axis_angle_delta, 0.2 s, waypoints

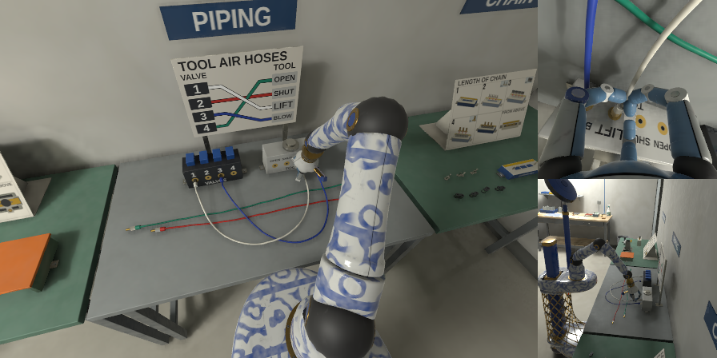R 613 -156 883, 36 -2 -93, 11 99 2, 1, tips 0 -10 132, 8 5 131, -3 6 131. Base. Camera 15 132 1605, 63 -16 -76, -25 -97 0

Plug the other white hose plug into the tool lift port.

position: -0.5 0.0 -0.1; rotation: 0.05 0.98 0.21 0.4; gripper: 0.6; thumb: 0.0 1.6 -1.2; index: -1.9 -1.2 -1.7; middle: 1.6 -1.3 -1.8
base: 0.0 0.0 0.0
